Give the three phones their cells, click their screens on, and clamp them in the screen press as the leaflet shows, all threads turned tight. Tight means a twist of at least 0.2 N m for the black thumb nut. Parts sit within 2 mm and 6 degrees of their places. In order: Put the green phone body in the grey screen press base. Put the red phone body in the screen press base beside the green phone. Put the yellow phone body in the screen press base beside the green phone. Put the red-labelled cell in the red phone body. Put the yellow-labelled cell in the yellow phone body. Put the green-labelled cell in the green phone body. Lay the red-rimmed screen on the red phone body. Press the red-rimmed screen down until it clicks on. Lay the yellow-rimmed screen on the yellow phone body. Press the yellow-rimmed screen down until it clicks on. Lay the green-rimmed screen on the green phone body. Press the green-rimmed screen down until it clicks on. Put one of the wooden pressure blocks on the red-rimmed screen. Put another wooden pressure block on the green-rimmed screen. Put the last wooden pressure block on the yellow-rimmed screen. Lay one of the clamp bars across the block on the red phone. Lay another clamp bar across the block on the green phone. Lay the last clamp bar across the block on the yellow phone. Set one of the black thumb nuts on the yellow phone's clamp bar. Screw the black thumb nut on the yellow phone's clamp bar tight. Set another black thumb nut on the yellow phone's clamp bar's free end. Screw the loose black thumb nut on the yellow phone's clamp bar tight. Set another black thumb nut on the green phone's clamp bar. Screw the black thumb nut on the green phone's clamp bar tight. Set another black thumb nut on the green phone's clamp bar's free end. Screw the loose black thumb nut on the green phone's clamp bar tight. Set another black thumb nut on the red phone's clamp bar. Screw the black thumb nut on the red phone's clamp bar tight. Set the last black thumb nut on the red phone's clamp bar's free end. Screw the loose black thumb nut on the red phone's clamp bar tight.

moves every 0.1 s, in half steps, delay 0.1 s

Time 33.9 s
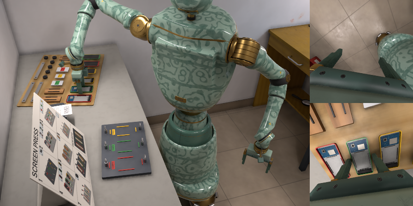C538 R406734584500600500498500600063e428633635 L631807512499600499413500549110e652699558

hold
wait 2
R500496500500500500496
R500490500
R500484500
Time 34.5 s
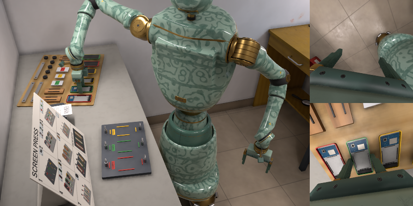C538 R406733584500600500498500600054e428633636 L631807512499600499413500549110e652699558

R500482500
R499486502
hold
R502498501
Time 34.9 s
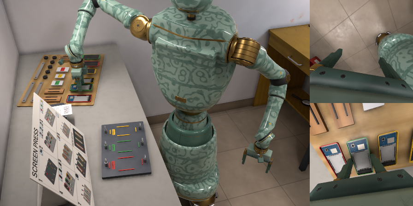C538 R406730584500600500498500600054e430631636 L631807512499600499413500549110e652699558

hold
hold
hold
R501486498
R505470491
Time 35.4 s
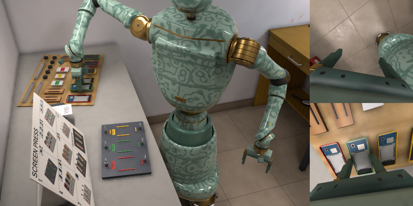C538 R406730584500600500498500600054e430631636 L631807512499600499413500549110e652699558

R517450473
R529438452500498500500
R544440428e486512488
R557452408500496500500e468536471
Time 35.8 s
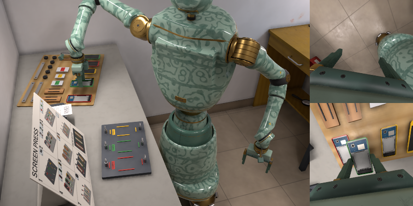C538 R412718574500600500498500600054e430629636 L631807512499600499413500549110e651699558

R563466398500496500500e452566458
R565478394501496498500
R563484393500496500500
R563490393498496499500
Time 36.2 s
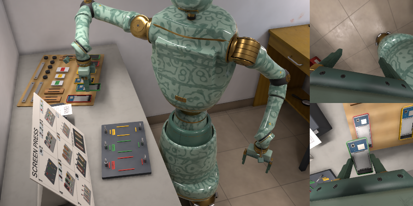C538 R424712555500600501495499600054e422641628 L631807512499600499413500549110e651699558

R564494391498496499500
R565496390500496500500
R565498390499496502500e492558357
R567498390499496502500e496514361
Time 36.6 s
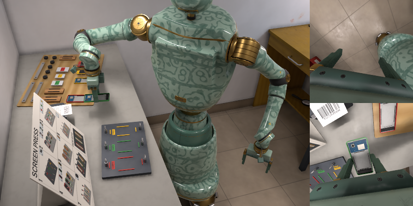C538 R438711532501600500492500600054e415670603 L631807512499600499413500549110e651699558

R567500393500496500500e501486368
R566500395498496499500e513484375
R565502394498496499500e525486379
R565504394
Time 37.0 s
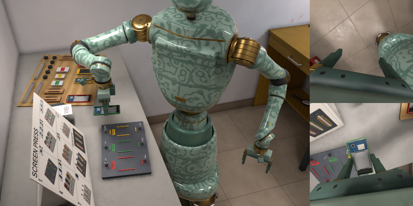C538 R454711506500600501489499599054e418670567 L631807512499600499413500549110e651699558

R566506392498498499500
R564508396498498499500
R556510410
R544514428498498499500e552518437
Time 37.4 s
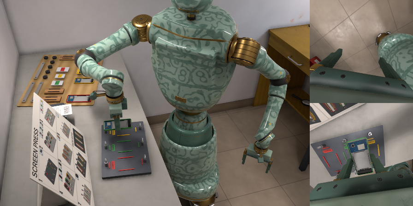C538 R467712484500600501487499599054e430669544 L631807512499600499413500549110e651699558

R527518455
R512522477
hold
R500506500
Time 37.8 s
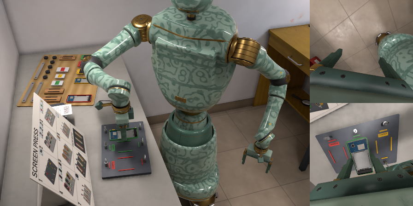C538 R471715478500600501486499599054e435672539 L631807512499600499413499549110e651699558

hold
hold
hold
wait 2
R498510499
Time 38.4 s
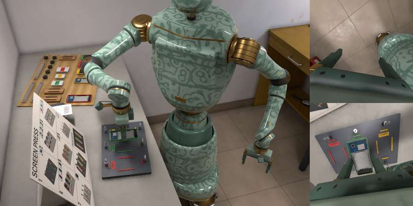C538 R471716478500600500486500599054e435673539 L631807512499600499413499549110e652699558

R496524498
R499544497498502499500
R498556499
R500550500
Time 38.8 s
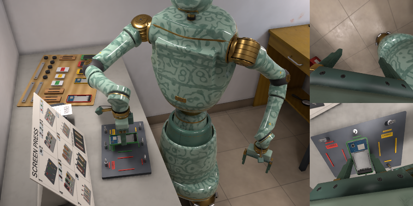C538 R471723477500600500487500599054e436676540 L631807512499600499413499549110e652699558

R502534501
R502516501
hold
hold
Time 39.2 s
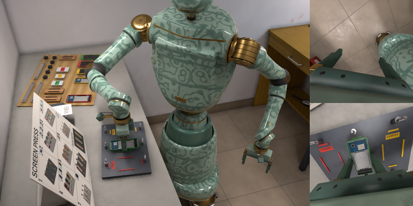C538 R471729477500600500487500599054e437681542 L631807512499600499413499549110e652699558

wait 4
R500504500499500502500
R500510500
R502512501
R501510503
hold
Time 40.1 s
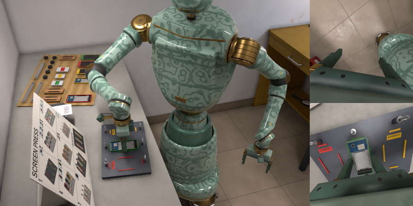C538 R471731477500600499487501599054e438682542 L631807512499600499413499549110e651699558

R500502500
hold
hold
R500500500500500500510
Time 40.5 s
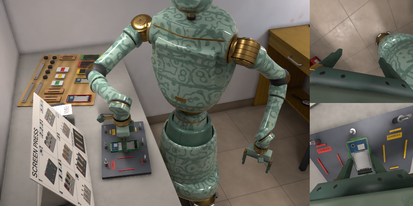C538 R471731477500600499487500599054e438683542 L631807512499600499413499549110e651699558

R500500500500500500507
hold
hold
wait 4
R499486502500500500505e500498500
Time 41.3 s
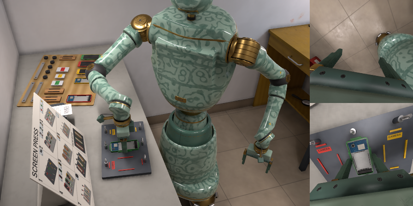C538 R471732477500600500487500599061e438683542 L631807512499600499413499549110e652699558

R497470505
R484452521
R468444542500502500500
R449448568
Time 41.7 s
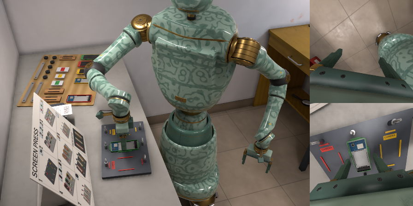C538 R469724480500600499487501599066e433678545 L631807512499600499413499549110e651699558

R435458590500502500500e434472583
R428472599502504501500e438480601
R426482603503504499500e448482608
R426488603503504499500e456482615
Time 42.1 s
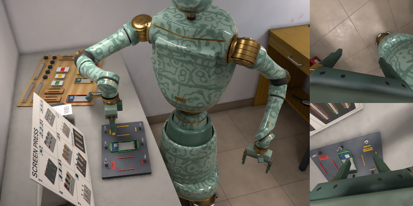C538 R455716498499600499490501599066e420673565 L631807512499600499413499549110e651699558

R426492603503504499500e464480620
R426496603503504499500e476478624
R425498605503504499500
R425502605502504501500
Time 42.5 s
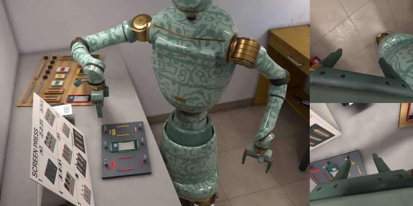C538 R441715517500600499492501600066e415670584 L631807512499600499413499549110e651699558

R426506603502504501500
R427508601503504499500
R427512601501504498500
R428518599500504500500
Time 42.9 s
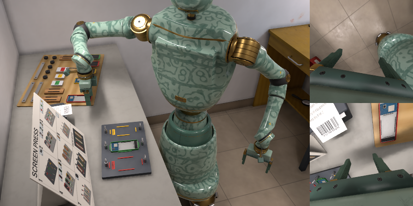C538 R425716539500600500495500600066e415660611 L631807512499600499413499549110e651699558

R429528596
R440542581502502501500
R453552561500502500500
R474548536500502500500
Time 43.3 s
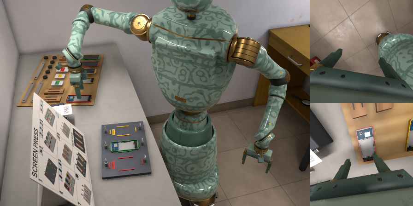C538 R410722558500600500497500600066e421647627 L631807512499600499413499549110e651699558

R490534515
R499518502
hold
hold
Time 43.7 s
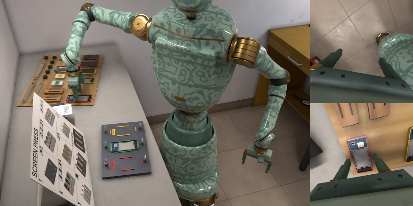C538 R407730563500600500498500600066e421646628 L631807512499600499413499549110e651699558

hold
hold
R502506501
R502514501
R500516500
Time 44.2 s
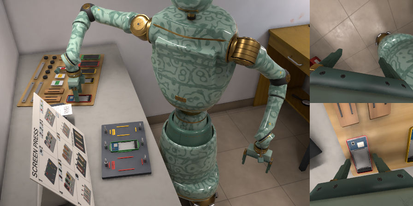C538 R407731563500600500498500600066e421646628 L631807512499600499413499549110e651699558

R501514498499500502500
hold
hold
hold
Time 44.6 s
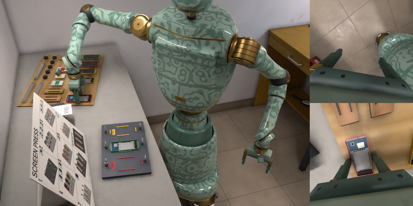C538 R407734563499600500498500600066e421647627 L631807512499600499413499549110e651699558

R499500502500500500488
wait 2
R500500500
R500496500500500500496
R500490500
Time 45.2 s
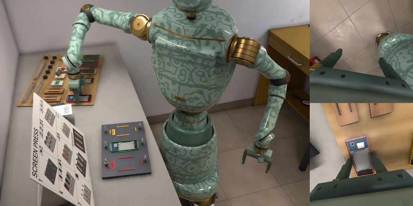C538 R407734563499600500498500600057e421647627 L631807512499600499413499549110e651699558

R500484500
R500482500
R500484500
hold
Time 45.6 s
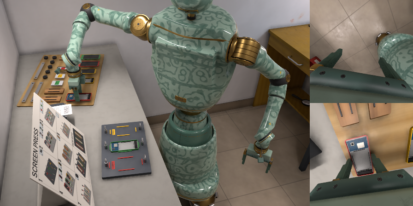C538 R407730563499600500498500600057e421646628 L631807512499600499413500549110e651699558

hold
hold
R501486498
R503470495
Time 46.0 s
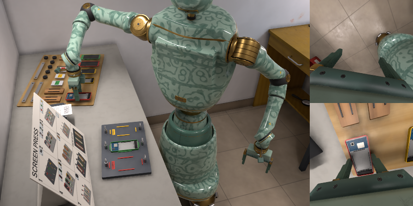C538 R407730563499600500498500600057e421646628 L631807512499600499413500549110e651699558

R513446480
R525428463500498500500
R539428437
R550438416501498498500
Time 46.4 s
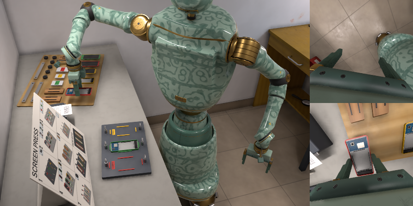C538 R410718557499600499498501600057e421645628 L631807512499600499413500549110e651699558

R558454402501496498500
R561466397500496500500e468574396
R565476394e475560379
R566482392500496500500
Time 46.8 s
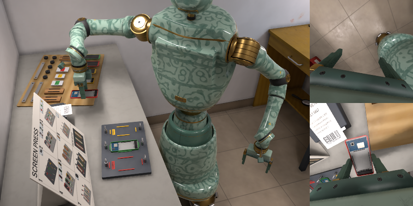C538 R423709537500600500496500600057e415659612 L631807512499600499413500549110e651699558

R566488392500496500500
R565492394
R566496395498496499500
R567498393498496499500
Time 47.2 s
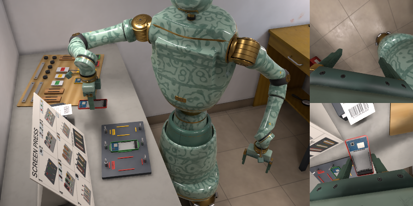C538 R437706514500600501493499600057e414666584 L631807512499600499413500549110e651699558

R566502392498496499500
R566504392
R565508394498498499500
R565512394497496501500
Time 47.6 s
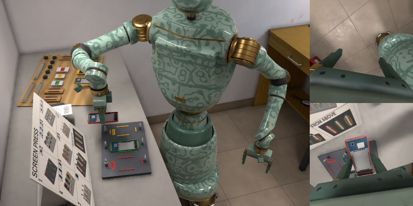C538 R451707491500600501491499600057e421667558 L631807512499600499413500549110e651699558

R565520394
R564526396498498499500
R562538399498498499500
R558550406e597530430
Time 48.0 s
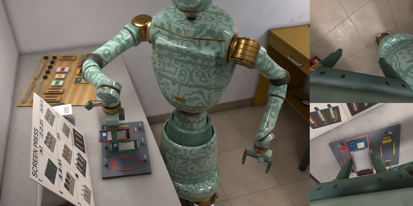C538 R465711469500600501488499599057e436668537 L631807512499600499413500549110e651699558

R546566425496498498500
R532576449
R514564474
R503544490497500501500
